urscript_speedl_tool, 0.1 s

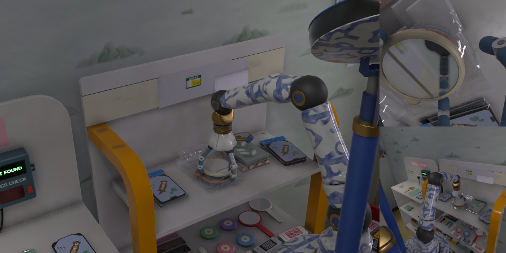R 93 901 1395, 1 100 1, -48 1 -87, 118, tips 0 -76 146, 49 28 148, -59 36 146. Base. Camera 950, -1 47 88, 100 2 0

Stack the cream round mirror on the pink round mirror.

speedl(in_tool([-0.003, 0.013, 0.035, 0.00, -0.02, 0.01]), a=5)
rq_move(64)
set_thumb([-0.005, -0.014, -0.003])
set_index([0.007, 0.010, -0.005])
set_middle([0.000, 0.000, 0.000])
set_base([0.000, 0.000, 0.00])
